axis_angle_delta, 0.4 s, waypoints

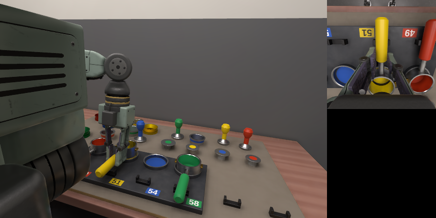R 466 25 65, -10 0 -100, -1 100 0, 23. Base. Camera 78 -225 336, 92 27 -27, 30 -95 6

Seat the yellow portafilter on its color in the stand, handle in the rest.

position: 0.0 0.0 -1.1; rotation: 0.22 -0.96 -0.14 0.1; gripper: 1.3
base: 0.0 0.0 0.0
